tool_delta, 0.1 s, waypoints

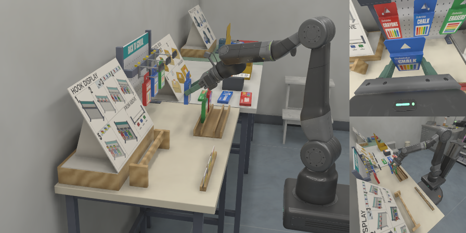R 68 544 1767, -80 57 17, 21 0 98, 69. Base. Camera 1508, 0 35 94, 100 -1 0

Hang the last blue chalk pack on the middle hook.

R537543541499502500494 B500500500
